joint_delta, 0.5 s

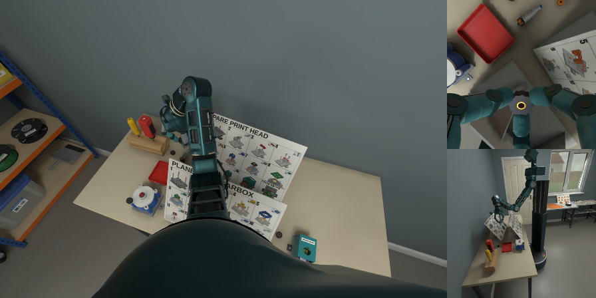R joints 6 38 93 46 -113 123, 563 29 283, 5 3 -100, -24 -97 -4, 20, tips 0 -19 152, 16 9 151, -16 9 152. Torso joints 828. Base. Camera 100 -16 861, 55 -13 -82, -23 -97 0

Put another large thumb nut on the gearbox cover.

R358481485498499442485t500511495i486492493m515492492 B500500500
